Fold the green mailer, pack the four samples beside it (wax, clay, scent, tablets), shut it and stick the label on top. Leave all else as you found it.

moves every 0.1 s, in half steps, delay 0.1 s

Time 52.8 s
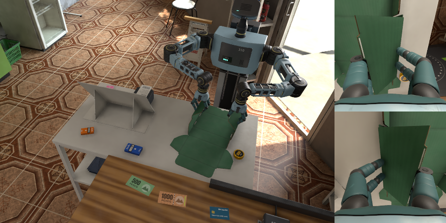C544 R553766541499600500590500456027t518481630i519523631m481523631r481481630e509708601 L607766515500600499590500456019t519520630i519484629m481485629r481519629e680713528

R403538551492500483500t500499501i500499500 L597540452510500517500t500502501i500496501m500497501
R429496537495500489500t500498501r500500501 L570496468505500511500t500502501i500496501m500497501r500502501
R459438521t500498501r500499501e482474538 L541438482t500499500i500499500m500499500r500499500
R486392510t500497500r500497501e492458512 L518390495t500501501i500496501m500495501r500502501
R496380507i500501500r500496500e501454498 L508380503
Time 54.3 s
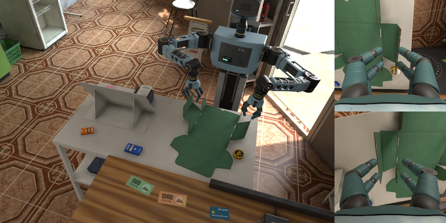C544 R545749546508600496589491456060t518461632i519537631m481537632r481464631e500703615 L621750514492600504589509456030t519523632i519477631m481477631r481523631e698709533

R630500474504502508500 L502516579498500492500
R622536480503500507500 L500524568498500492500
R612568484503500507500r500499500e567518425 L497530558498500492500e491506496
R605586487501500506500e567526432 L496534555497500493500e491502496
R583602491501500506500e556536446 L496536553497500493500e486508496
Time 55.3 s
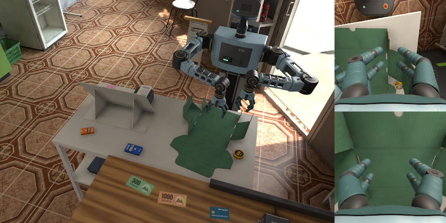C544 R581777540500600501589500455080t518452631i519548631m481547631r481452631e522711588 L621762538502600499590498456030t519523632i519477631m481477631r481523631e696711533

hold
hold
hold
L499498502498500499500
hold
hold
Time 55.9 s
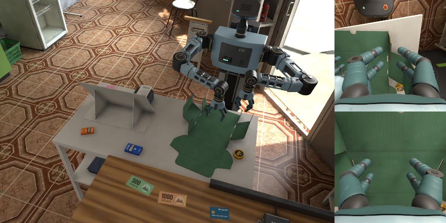C544 R581782540500600500589500455080t518452631i519548631m481547631r481452631e523714589 L621763540503600499590497456030t519523632i519477631m481477631r481523631e695712532

hold
hold
hold
R496500502 L501500503
hold
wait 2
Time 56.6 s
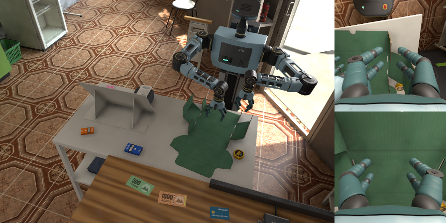C544 R580782540500600500589500455080t518452631i519548631m481547631r481452631e522714589 L621763540503600498590497456030t519523632i519477631m481477631r481523631e695712532

hold
R501508503 L502520501
R501518503 L503542499499500497500
R502526501 L504562498
R502528501 L504564498
R502528501 L503546499498500499500
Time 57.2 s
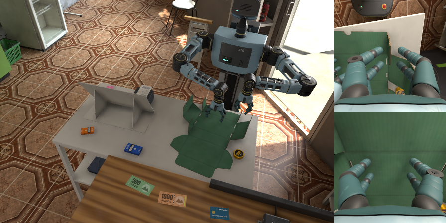C544 R580785540500600500589500455080t518452631i519548631m481547631r481452631e523716589 L621770539504600499589496456030t519523632i519477631m481477631r481523631e695714532

R501526503 L503524502
R499520502
Rm500501500
hold
Rm500502500
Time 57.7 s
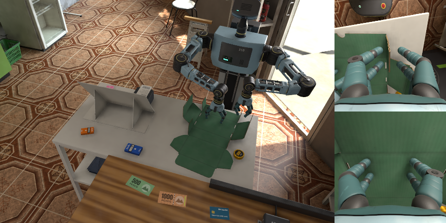C544 R581787540500600500589500455080t518451631i519548631m481547631r481452631e523717588 L622774539504600498589495456030t519523632i519477631m481477631r481523631e695717533

Rt501501500
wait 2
Ri500500501m500502501
Rr500501501 L497500498
Rt500501501
Rm500503501
hold
Rt500502501 L498498499
Rm500503500
hold
Lt500482498i500509500
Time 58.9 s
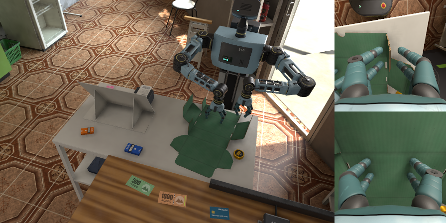C544 R581787540500600500589500455080t519452631i519548631m481547631r481452631e523717588 L621774539504600498589495456030t519523632i519477631m481477631r481523631e695717533

Rm500503500 Li500517495
Li500517494
Rm500504500 Li500516493
Li500516492
Lt500497500i500515492
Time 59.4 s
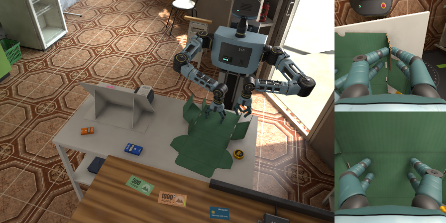C544 R581787540500600500589500455080t519452631i519548631m481548631r481452631e523717588 L621774539504600498589495456000t519507630i519491627m481477631r481523631e695717533

Lt500494498i500515491
Lt500491497i500515491
Rt500502500 Lt500487495i500515491
Lt500484493
Rm500504499 Lt500482490
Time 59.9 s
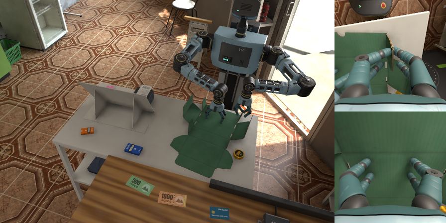C544 R581787540500600500590500455080t519452631i519548631m481548631r481452631e523717588 L621774539504600498589495456000t519508632i519496625m481477631r481523631e695717533

hold
Rm500504499
Rm500500501r500501500 Lt500498499
Rt500502500m500498500 L497498498t500496498
L487488487499500494500t500494497
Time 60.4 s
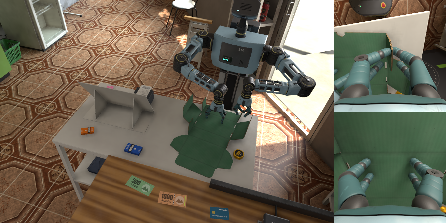C544 R581787540500600500590500455080t519452631i519548631m481551631r481452631e523717588 L621774539504600498589495456000t519509631i519496625m481477631r481523631e695717533

Rm500497500 L477478473495500489500t500489495
L470474458495500487500t500484492
L467476449493500488500t499481490
Rt500502501r500501501 L467482442496500492500
L468490440
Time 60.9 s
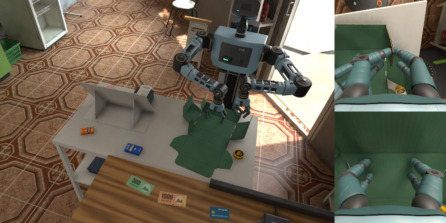C544 R581787540500600500589500455080t519452631i519548631m481549631r481452631e523717588 L617770532511599495589488456000t519508631i519496625m481477631r481523631e688715530

L468500437
Rm500498501 L469508438t500497499
L468516440t500495499
L471526442t500492498
L472534448t499487495
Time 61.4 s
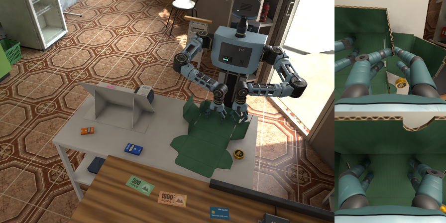C544 R581787540500600500589500455080t519452631i519548631m481549631r481452631e524717588 L611771520513599495589486456000t519510632i519497625m481477631r481523631e681715529

L476538453t499482492
Rm500497501 L483530467t498479489
Rm500497500 L491518482
Rr500502501
hold
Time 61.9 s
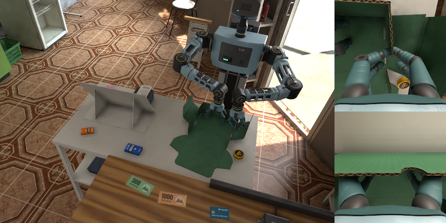C544 R581787540500600500589500455080t519452631i519548631m481549631r481452631e523717588 L608777513513599495589486456000t519508631i519495625m481477631r481523631e676717528

Rt500503500
hold
R499502502
R499470502m500497501
R497436501
R498406499t500499500m500500501r500500499e490452501
R499394502t500498500m500502499r500499499
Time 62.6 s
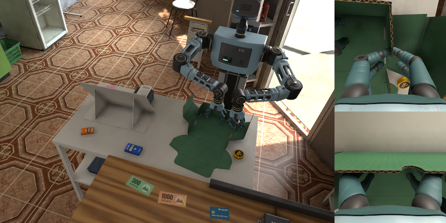C544 R580783540500600500589500455078t519454631i519548631m481546632r481453632e523716589 L607777512513599495589486456000t518507631i519495625m481477631r481523631e676717528

R499392502m500502499
R503408509
R512436525t500499500m500501500r500499500
R521466541
R526490554
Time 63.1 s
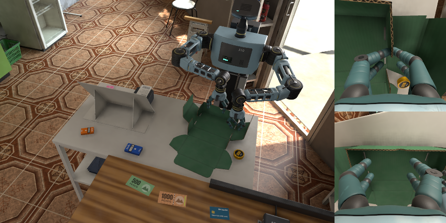C544 R581764541500600500589499455079t519452631i519548632m481548631r481452631e521706589 L607777513512599495589486456000t518507631i519495625m481477631r481523631e676717528

R524502550
hold
hold
hold
hold
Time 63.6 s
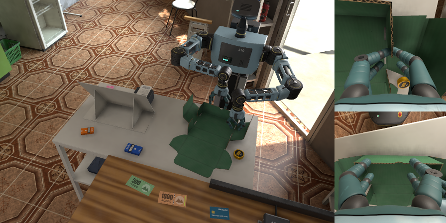C544 R584763549500600500589500455080t519452631i519548632m481548631r481452631e520706590 L607777513512599494589486456000t518507631i519495625m481477631r481523631e676717528

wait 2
R503524502500502500500
R505548503
R501576498504504498500e508532496
R498590492507502497500
R495594489508502496500
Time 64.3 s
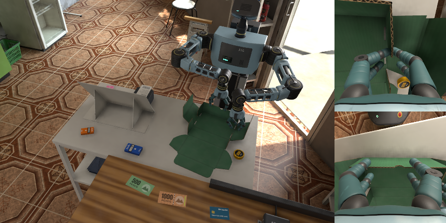C544 R585769549500600501589500454080t519452631i519548632m481548631r481452631e521709589 L607777513512599494589486456000t518507631i519495625m481477631r481523631e676717528

R497592491
R496578495504500498500
R498562499501500498500
R497538501i500500499
hold
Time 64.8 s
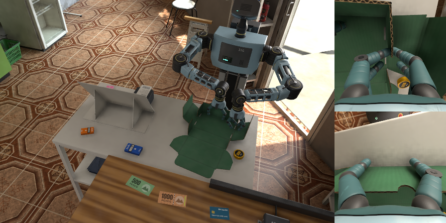C544 R584786547502600505589500454080t519452631i519548632m481548631r481452631e523717589 L607777513512599494589486456000t518507631i519495625m481477631r481523631e676717528

hold
hold
Rr500501501 Lt500499499i500508496
L499502497t500500501i500500501
L488496478501500503500t500502500i500498500m500498500r500502500
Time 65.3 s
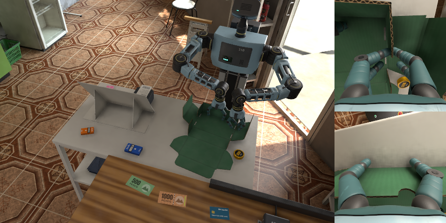C544 R584787547502600503589500454080t519452631i519548631m481548631r481451630e523718589 L607776513512599494589486456000t518509631i519495625m481477631r481523631e676717528

L476490453503500507500t500503499i500495501m500495500r500505500e482490498
Ri500500501r500501502 L465486433503500509500t500513499i500488502m500492500r500508500e466490497
Rm500501501 L461486426503500509500t500514499i500485504m500496500r500504500e461488498
L460492423503500507500t501510500i500489504m500502500r500499500
Rr500502502 L460496423503500507500i500493503m500506500r500494500
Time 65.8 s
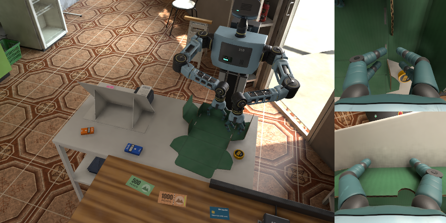C544 R584787547502600503589500454080t519452631i519548631m481548631r481451631e523717589 L602775502508600497589491456022t518522631i519483628m481471631r481529631e671716528

Rm500501501 L460498423i500496502
L463500427501500506500
Rr500502501 L472500448
L484500470
Ri500500499m500501501 Li500499500
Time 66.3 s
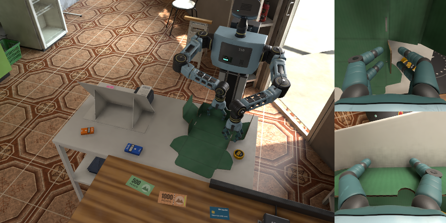C544 R584786547501600503589500454080t519452631i519548632m481548631r481452631e523717589 L595774488505600499589495456029t519523631i519478631m481477631r481523631e658715529

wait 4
Ri500501500
L500502500
hold
hold
Rm500502501 Lm500510500r500491500
Rr500502500 Lm500517495r500483495
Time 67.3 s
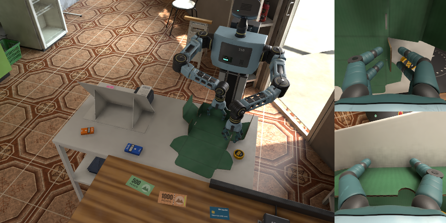C544 R584786547502600503589500454080t519452631i519548631m481548631r481452631e523717589 L595774488505600498589495456030t519523631i519477631m481477631r481523631e657715529

Lm500517494r500483494
R499518502 Lm500517493r500484493
Ri500500501m500501500 Lm500516492r500484492
Rr500502501 Lm500515491r500485491
Lm500515491
Rm500502500
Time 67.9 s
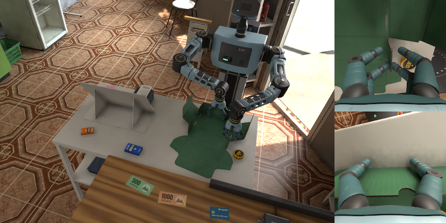C544 R584787547502600503589499454080t519452631i519549631m481548631r481452631e523718589 L595775488505600498589495456030t519523631i519477631m481493627r481507627e657715529

Rr500503501
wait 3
Rt499500500i500499499m500502501r500503502
hold
hold
R496516502507500497500 L507486519497500493500
R494516501508500496500 L514474541493500488500
R493516500508498496500t501499500r500503501 L521470558493502486500
R493518500508498496500 L527474567493500488500
